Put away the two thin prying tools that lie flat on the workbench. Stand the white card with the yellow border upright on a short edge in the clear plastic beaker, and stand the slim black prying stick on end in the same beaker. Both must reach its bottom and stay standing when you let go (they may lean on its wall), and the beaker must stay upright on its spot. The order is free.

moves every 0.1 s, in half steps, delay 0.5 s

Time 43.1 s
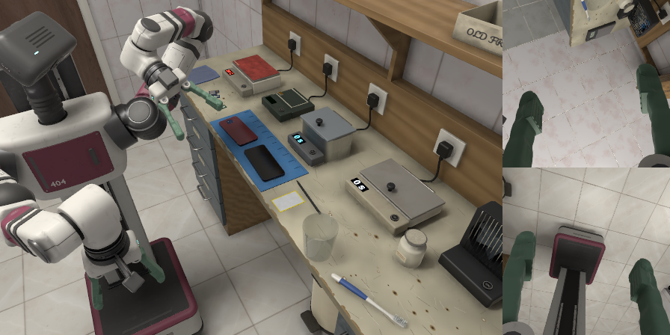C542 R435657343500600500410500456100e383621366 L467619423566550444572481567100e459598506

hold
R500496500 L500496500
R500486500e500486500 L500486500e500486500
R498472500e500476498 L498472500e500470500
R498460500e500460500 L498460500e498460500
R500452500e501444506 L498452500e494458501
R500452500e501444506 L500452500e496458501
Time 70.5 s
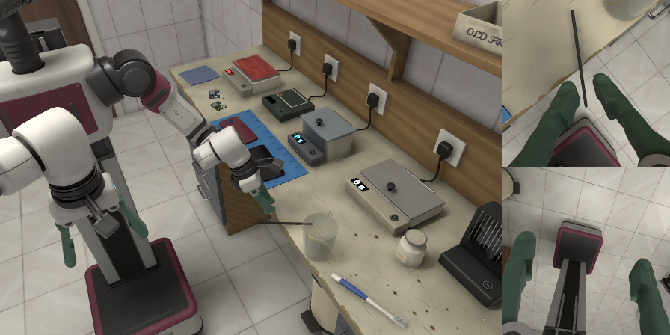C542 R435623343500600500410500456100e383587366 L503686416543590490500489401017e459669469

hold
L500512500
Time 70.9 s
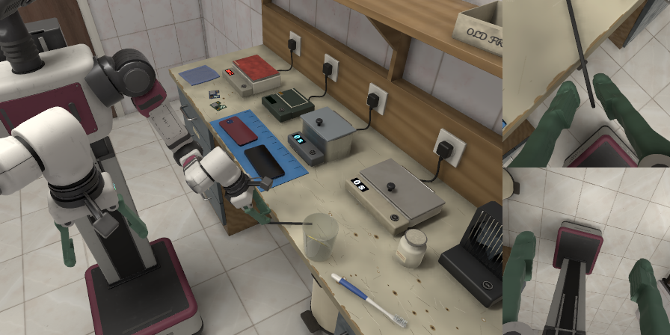C542 R435623343500600500410500456100e383587366 L501696417549587496491500400017e444676465

L500522500
L498512500
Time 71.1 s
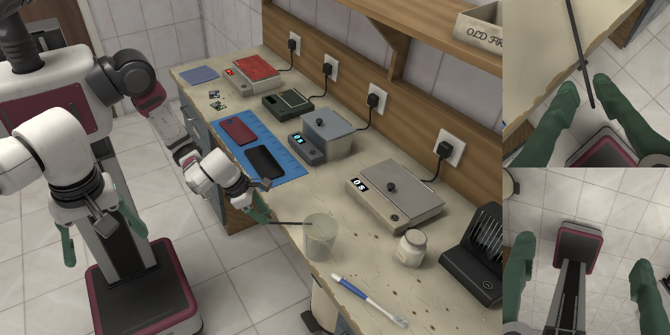C542 R435623343500600500410500456100e383587366 L501696417550587496491500400017e444676465

hold
hold
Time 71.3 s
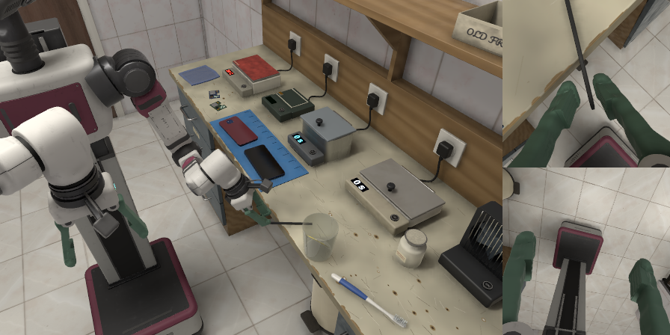C542 R435623343500600500410500456100e383587366 L501699417550587496492500400017e443676465

L500500500500500500483
hold
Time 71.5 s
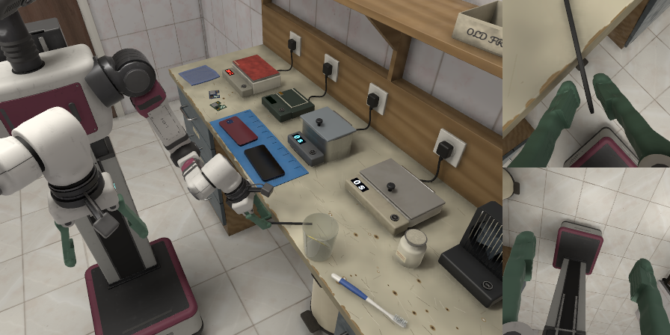C542 R435623343500600500410500456100e383587366 L501701417550587496492500400017e442676465

hold
hold
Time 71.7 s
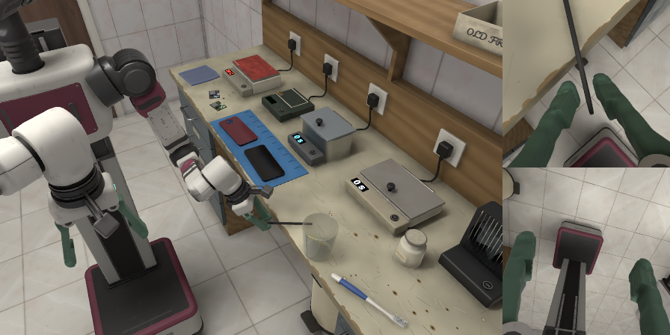C542 R435623343500600500410500456100e383587366 L501702417550587496492500400017e442677466

hold
hold
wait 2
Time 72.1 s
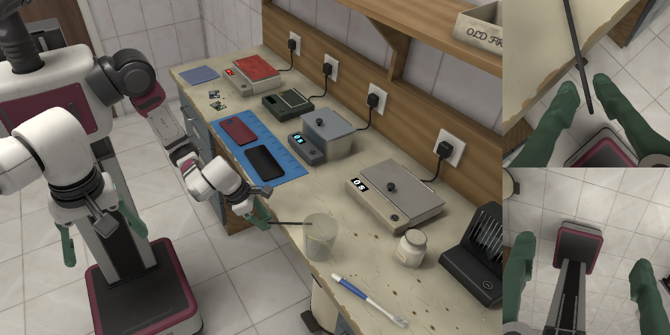C542 R435623343500600500410500456100e383587366 L501702417550587496492500400017e441677466

hold
hold
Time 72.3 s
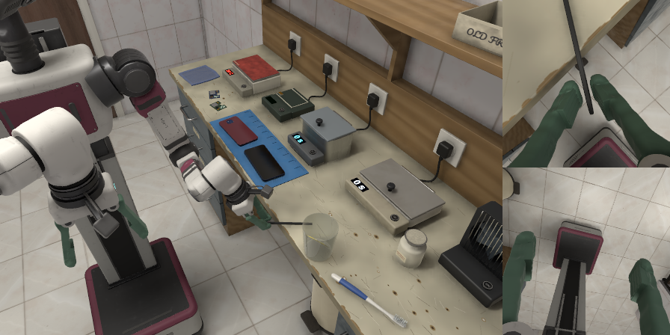C542 R435623343500600500410500456100e383587366 L501702417550587496492500400005e441677466

hold
hold
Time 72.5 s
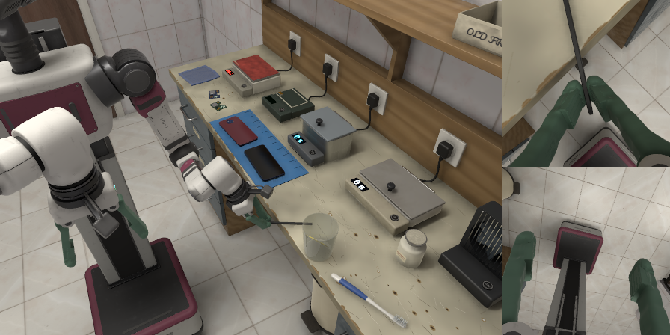C542 R435623343500600500410500456100e383587366 L501702417550587496492500400004e441677466

L502484500
L504468499498500498500
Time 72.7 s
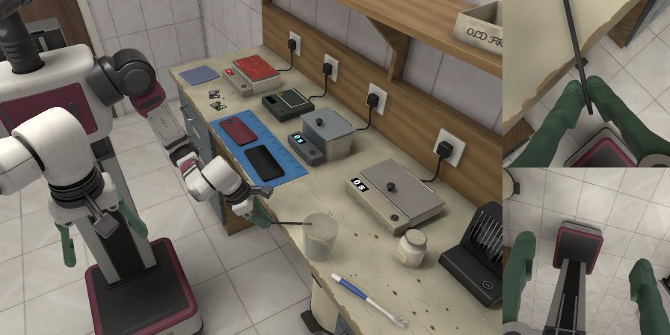C542 R435623343500600500410500456100e383587366 L501702417550587496492500400004e441677466

L505456497492502500500
L509448496484502499500
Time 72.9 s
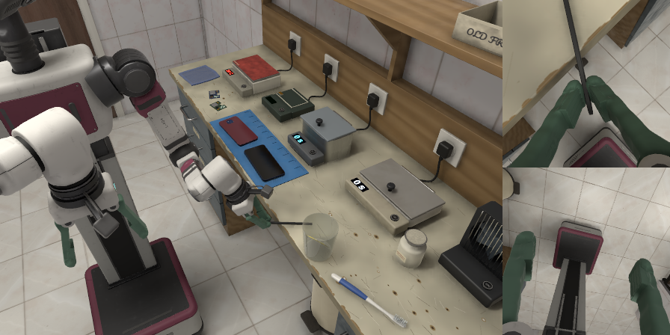C542 R435623343500600500410500456100e383587366 L501702417550587496492500400003e441677466

L511444494476502505500
L509442492471498510500
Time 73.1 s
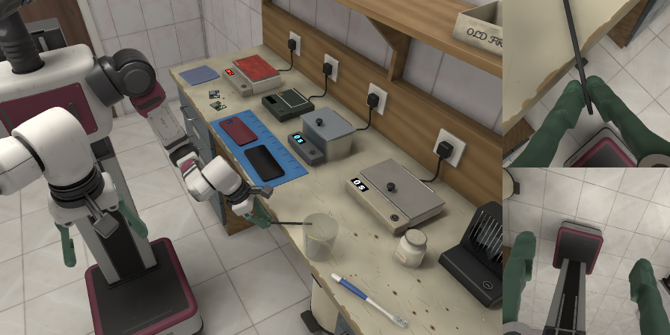C542 R435623343500600500410500456100e383587366 L501702417550587496492500400003e441677466

L508444490473490518500
L510448488478484525500
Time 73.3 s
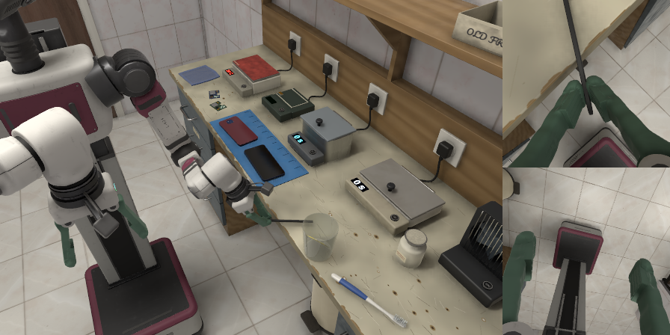C542 R435623343500600500410500456100e383587366 L501697417550586495492499400003e445675466

L511450485486474529500
L513452485488464531500
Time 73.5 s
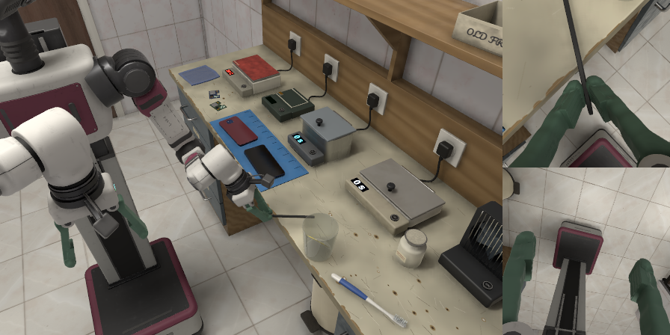C542 R435623343500600500410500456100e383587366 L503691416550586488491491401003e451673471

L515450485490456533500
L517448482491448535500
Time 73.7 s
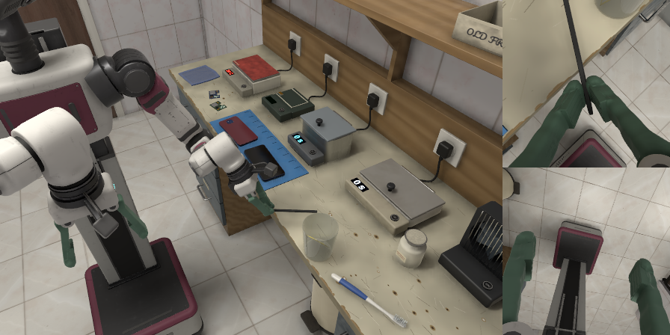C542 R435623343500600500410500456100e383587366 L504685415546586479494480402003e461666477

L520446478487446535500
L523448473483446536500
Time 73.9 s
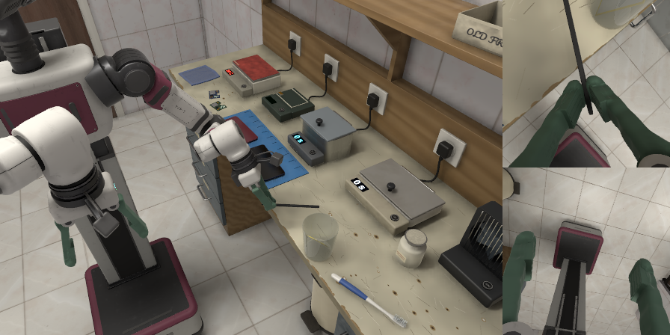C542 R435623343500600500410500456100e383587366 L505680414541588477500474403003e467661479

L527450470480446535500
L530450467478446533500
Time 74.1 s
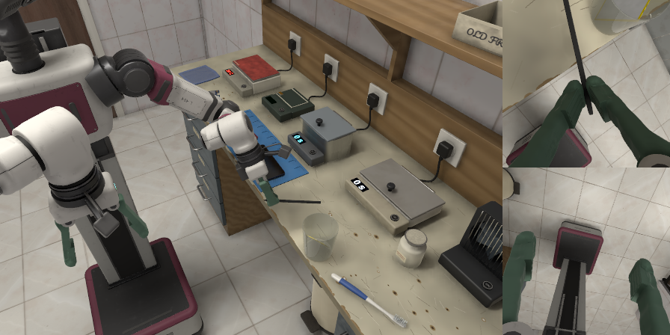C542 R435623343500600500410500456100e383587366 L507674413532592479521471407003e481645480

L534452465474446532500
L535456462471448530500
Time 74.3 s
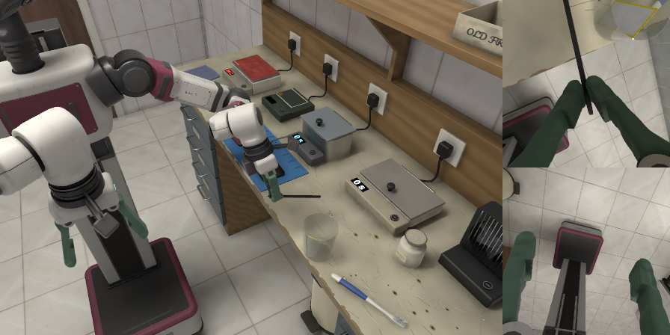C542 R435623343500600500410500456100e383587366 L508669411526595481538472412003e484641478

L540462457471450530500
L548464454473452530500
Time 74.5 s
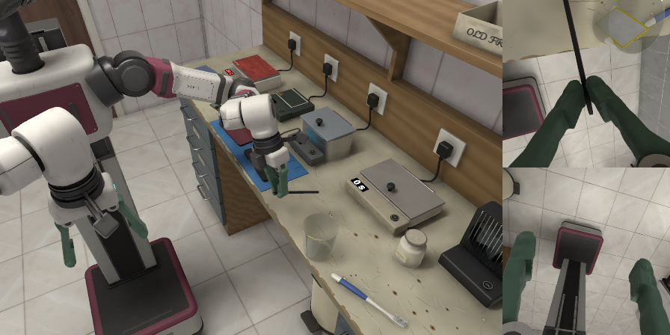C542 R435623343500600500410500456100e383587366 L511663408517596479560473424003e488632476

L557470448475458526500
L558480445477466519500
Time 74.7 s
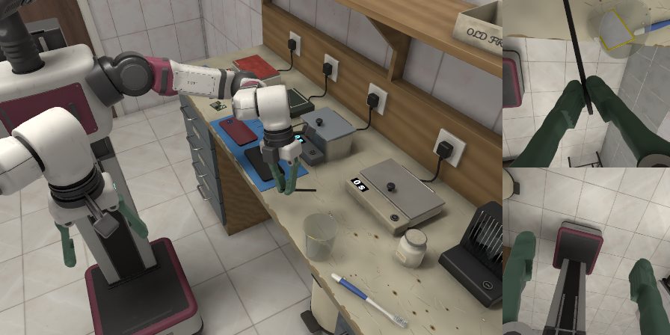C542 R435623343500600500410500456100e383587366 L514658404509596474577477441003e491627474

L548494456486476509500
L534502469493486504500
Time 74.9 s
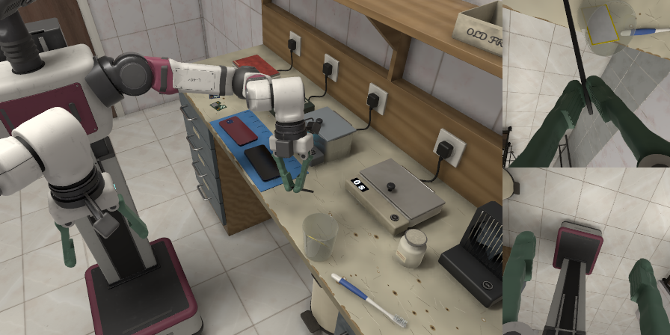C542 R435623343500600500410500456100e383587366 L519652399502593463592484465003e492622471

L517504482
L505502495500498498500
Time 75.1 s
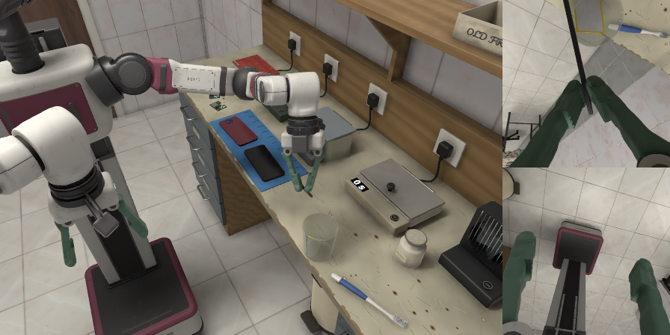C542 R435623343500600500410500456100e383587366 L524648395499590456597491479003e493622468

hold
hold
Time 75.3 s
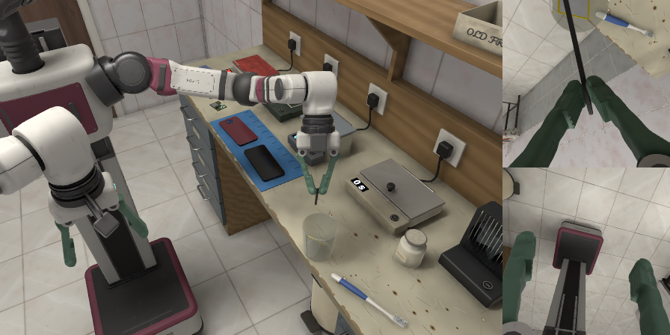C542 R436623343500600500410500456100e383587366 L530646389498585448600498493003e493623461

hold
hold
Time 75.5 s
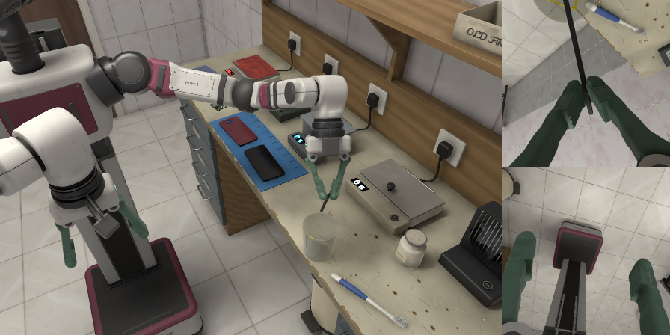C542 R436623343500600500410500456100e383587366 L534646385499584445600501499003e493623455

L498522500
L498546500
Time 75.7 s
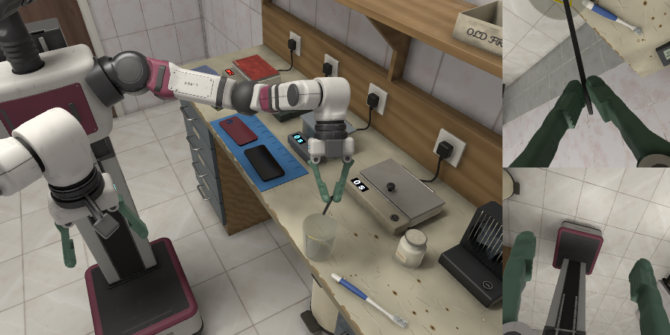C542 R435623343500600500410500456100e383587366 L535646385500584445600500500003e492624454

L500564500
L500574500
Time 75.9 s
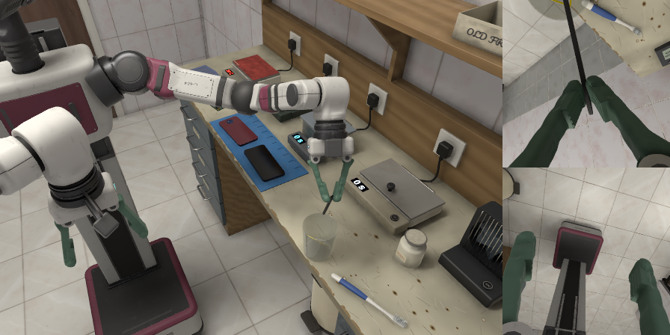C542 R435623343500600500410500456100e383587366 L535646385500584445600500500003e492624454

L500572500
L500562500
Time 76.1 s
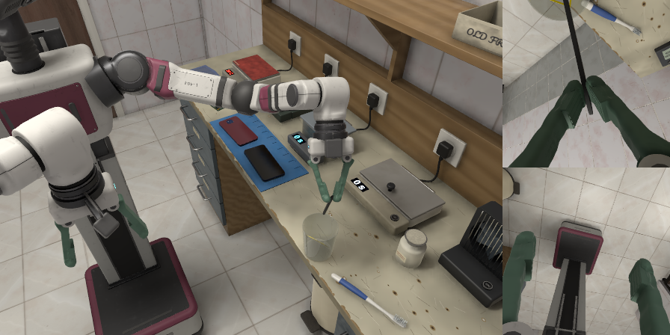C542 R435623343500600500410500456100e383587366 L535647385500584445600500500003e492624454

L498548500
L498534500
